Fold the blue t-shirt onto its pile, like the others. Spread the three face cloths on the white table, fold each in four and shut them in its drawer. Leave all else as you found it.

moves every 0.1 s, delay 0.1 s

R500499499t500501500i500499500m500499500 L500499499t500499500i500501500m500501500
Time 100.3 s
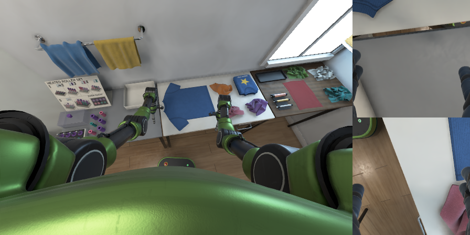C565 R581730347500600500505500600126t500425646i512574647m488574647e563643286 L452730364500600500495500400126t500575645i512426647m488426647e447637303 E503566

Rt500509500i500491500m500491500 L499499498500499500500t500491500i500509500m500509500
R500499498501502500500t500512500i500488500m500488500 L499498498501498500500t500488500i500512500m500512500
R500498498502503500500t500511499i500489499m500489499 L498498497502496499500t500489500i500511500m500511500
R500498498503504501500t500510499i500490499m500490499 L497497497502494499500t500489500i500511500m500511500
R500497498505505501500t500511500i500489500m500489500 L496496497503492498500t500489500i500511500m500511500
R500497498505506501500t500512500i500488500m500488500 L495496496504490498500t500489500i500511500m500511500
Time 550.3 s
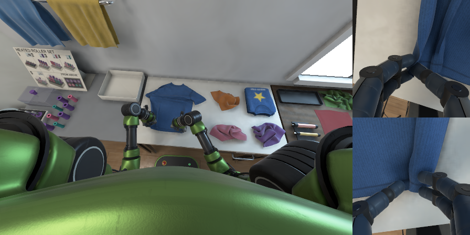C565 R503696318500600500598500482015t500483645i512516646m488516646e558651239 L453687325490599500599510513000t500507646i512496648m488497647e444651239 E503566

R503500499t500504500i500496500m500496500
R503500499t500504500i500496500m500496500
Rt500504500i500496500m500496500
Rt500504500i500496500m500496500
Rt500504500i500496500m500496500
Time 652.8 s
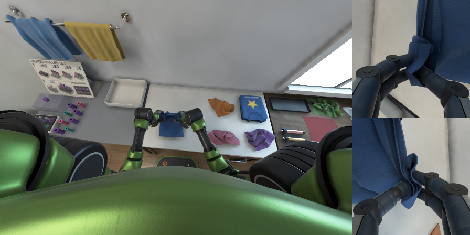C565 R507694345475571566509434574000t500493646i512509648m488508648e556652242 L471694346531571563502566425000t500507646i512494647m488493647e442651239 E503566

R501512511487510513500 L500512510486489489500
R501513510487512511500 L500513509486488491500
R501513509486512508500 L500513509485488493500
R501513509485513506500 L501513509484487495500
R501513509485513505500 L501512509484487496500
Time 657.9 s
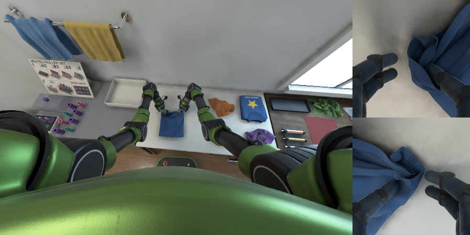C565 R511716364492600494577510563036t500473646i512526647m488526647e544637297 L469716364507599493571490430036t500527645i512474646m488474646e447641296 E503566

R500485498501504498500 L501485499502496502500
R500485498501504498500 L501485499501496502500
R500487498501503499500 L501487499501497501500
R500492499 L500491499
L500496498501499500500
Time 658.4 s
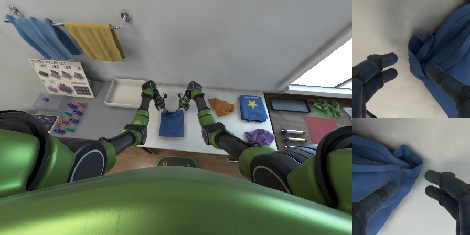C565 R511711364494600496581507558036t500473646i512526647m488526647e545639293 L469711364506600495575493434036t500527645i512474646m488474646e447642293 E503566

hold
hold
hold
R501499496t500496500i500504500m500504500 L499499496t500505500i500495500m500495500
R501499493t500493500i500506500m500506500 L499499492499501500500t500506500i500494500m500493500
R501500488499499501500t500494500 L498500487499501499500
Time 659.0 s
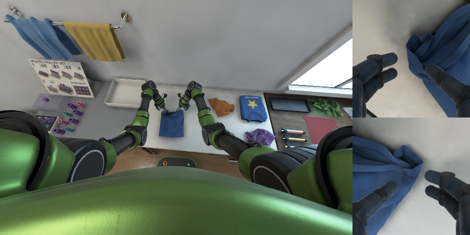C565 R511710364494600496581507558038t500472646i512527647m488527647e545639292 L469710363506600496575493435038t500528645i512473646m488473646e446643291 E503566

R501501485499498502500 L497501483499502499500m500497500
R502502486499498502500 L497503484499502498500
R502503490499498502500m500501500 L498504488498502498500
R501507495498498502500 L499507494498502498500
R501511498498498502500 L499511498498501498500
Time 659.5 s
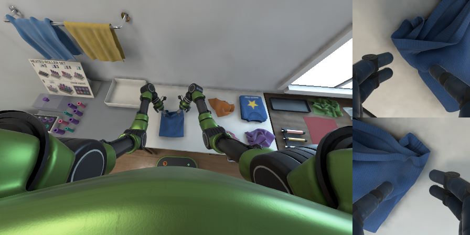C565 R512711359492600495580510560048t500466646i512532647m488532647e546642289 L468711358508600494573490433048t500533645i512468646m488468646e446645287 E503566

R501515501498499502500 L499514501498501498500
R502516501499499502500 L499515502498501498500
R502514503499499502500 L499514504499502499500
R503512503 L498512504499502499500
R503510505499499501500 L498510506
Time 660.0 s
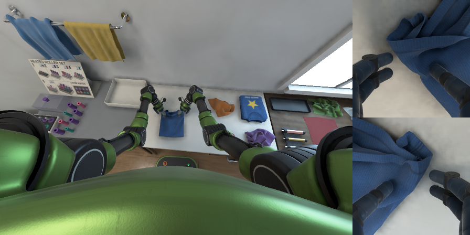C565 R512717359489599491578514561049t500466646i512532647m488532647e546640292 L467717358510599490572486432048t500533645i512468646m488468646e445643291 E503566

R504508507 L497508507
R504505506500499501500 L497505507500501500500
R503503504500499501500 L498503505
L499501502
R501500500 L500500500500500500500
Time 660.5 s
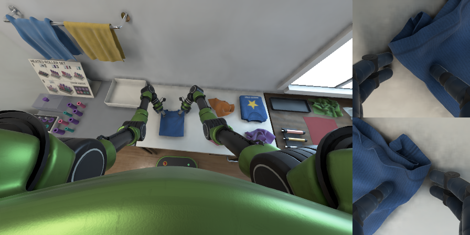C565 R514721361488599490577516562049t500466646i512532647m488532647e546636298 L466721361511599489570485430049t500534645i512468646m488468646e445640297 E503566

hold
Ri500501500
Li500499501
Rm500501500 Lm500499501
Rt500506500i500495500m500495500 Lt500495500i500504500m500504500
R499500498 L501500498i500505500
R498500498i500495500m500495500 L502500497t500495500i500505500m500505500
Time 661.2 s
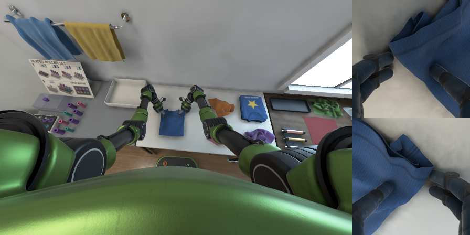C565 R514721362487599490577516562045t500468646i512530647m488530647e546635299 L466721362511599489570485430045t500532645i512470647m488469647e445640298 E503566

R498499497t500506500i500495500m500495500 L502500496t500495500i500505500m500505500
R498499497t500506500i500495500m500495500 L502500496t500495500i500505500m500505500
R498499497t500506500i500495500m500495500 L503499497t500495500i500505500m500505500
R497500497t500506500i500495500m500495500 L503499497t500495500i500505500m500505500
R497500497t500506500i500495500m500495500 L503499497t500495500i500505500m500505500
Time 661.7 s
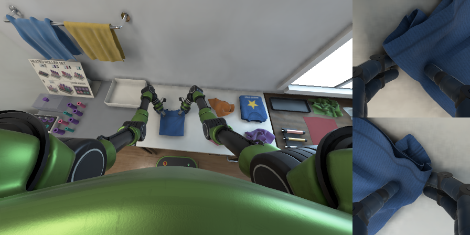C565 R513721361487599490577516562031t500475646i512523647m488523647e546636299 L467721360511599489570485430031t500525645i512477647m488476646e445641297 E503566

R497500497t500507499i500495500m500495500 L502500497t500495500i500505500m500505500
R498500497t500507499i500495500m500495500 L502500497t500495500i500505500m500505500
R498500497t500507499i500495500m500495500 L502500497t500495500i500505500m500505500
R498500497i500495500m500495500 L503500497t500495500i500505500m500505500
R498500497t500505500i500494500m500495500 L503500496t500494500i500505500m500505500
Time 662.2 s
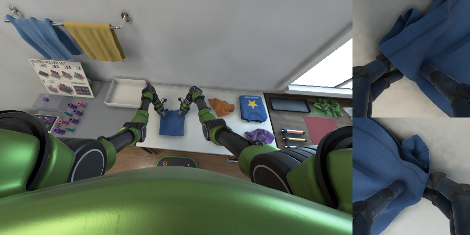C565 R511721360487599490577516562016t500482646i512516647m488516647e545636298 L468721359511599489570484430019t500520646i512484647m488484646e446641296 E503566

R498500497t500505500i500494500m500495500 Lt500494500i500505500m500505500
R498500496t500505500i500494500m500495500 L502500497t500494500i500505500m500505500
R498501496t500506500i500494500m500494500 L502500497t500494500i500505500m500505500
R498501496t500506499i500493499m500494499 L502501497t500493499i500506500m500505500
R498501497t500502499i500493499m500493499 L502501497t500495500i500506500m500506500
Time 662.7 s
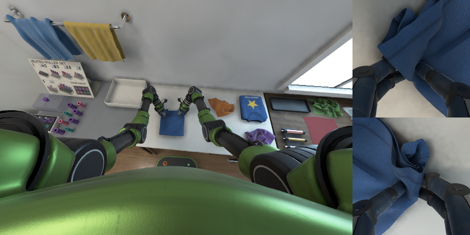C565 R510721359487599490576516562006t500487646i512509648m488510647e545637296 L469721358511599489570484430006t500513646i512490647m488490647e446642295 E503566

R498501497i500492499m500493499 L502501497t500499499i500506499m500506499
Rm500493499 Li500507499m500507499
R499501498m500493499 Li500507499m500508499
Rt500509497i500492496m500493497
Rt500519492i500485492m500486493 Lt500491497i500507497m500507497
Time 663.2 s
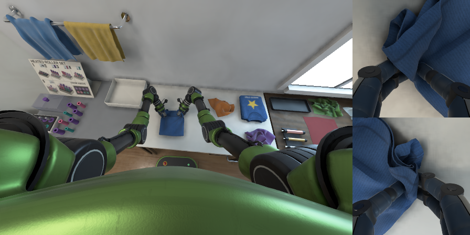C565 R510721359487599490577516562003t500485646i512505648m488506648e545638296 L470721358511599489570485430003t500515646i512495648m488494648e446642294 E503566

Rt500526486i500479488m500480488 Lt500480491i500514492m500514492
Rt500526485m500480488 Lt500472485i500520488m500520488
Rt500525486m500481489 Lt500472485i500520488m500521488
Rt500524487 Lm500520489
Li500519489
hold
R500499498501500499500 L500499498
R500496497502499498500 L500496498502500501500
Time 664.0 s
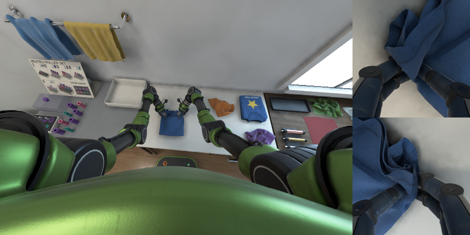C565 R509721359487599490576516562000t500489645i512503647m488504647e545638296 L470721358511599489570484430000t500513645i512497647m488496647e446642294 E503566

R500492496503499497500 L500492497503501502500
R500488495504499496500 L500488497505501503500
R500484495505499496500 L500485496505501504500t500474486
R500483494505499495500 L500483496506501504500
R500483495505499495500 L500483496506501504500
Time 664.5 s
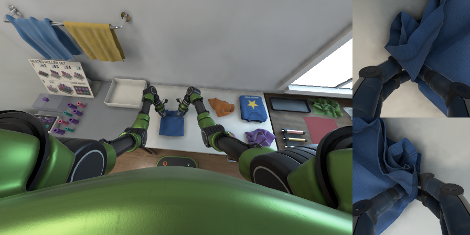C565 R509717357492600495576510564000t500489644i512503647m488503646e545641289 L470717357508600494570490429000t500512645i512497647m488496647e447645288 E503566

R500484495505499495500 L500484496506501505500
R500485495505499496500 L500485497505501504500
R500488496504499497500 L501487497504501503500
R501491497503499498500 L500491498502501502500
hold
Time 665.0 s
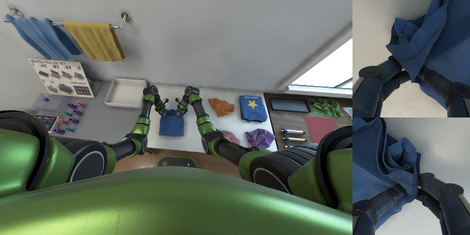C565 R510710356499600502576499566000t500489644i512503647m488503646e545644283 L470710356501600502569501428000t500512645i512497646m488496646e447647282 E503566

L500498499
hold
hold
hold
R500498499 L500499499
R500495499e499495502 L500495499501500500500e500496500
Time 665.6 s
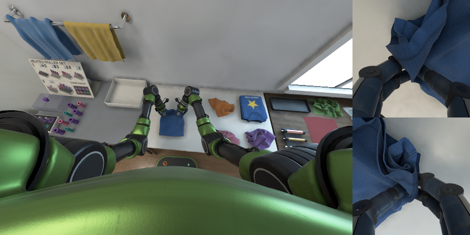C565 R510709356500600504575498566000t500489644i512503647m488503646e545645282 L470709356500600503569502427000t500512645i512497646m488496646e447647281 E503566

R500488499e499488502 L500488499e500489500
R500480499e499480502 L500480499e500481501
R500473499e500476501 L500473499e500476502
R500469498e500475501 L500469499e500474502
R500471499e500474501 L500471499e500474502
